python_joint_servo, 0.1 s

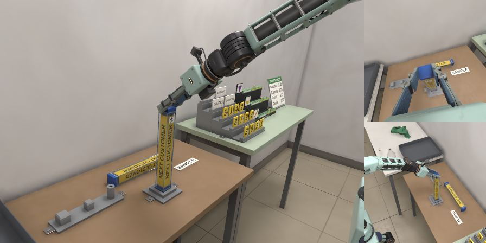R joints -12 12 6 114 113 -19 80, 631 107 317, 75 -6 -66, -7 -100 0, 39. Torso joints 302. Base. Camera 153 728 535, 53 -78 -32, -81 -58 7
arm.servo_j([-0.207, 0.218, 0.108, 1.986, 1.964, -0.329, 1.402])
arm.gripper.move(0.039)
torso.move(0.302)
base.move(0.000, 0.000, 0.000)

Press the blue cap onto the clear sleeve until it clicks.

arm.servo_j([-0.185, 0.235, 0.127, 1.977, 2.024, -0.333, 1.339])
arm.gripper.move(0.030)
torso.move(0.301)
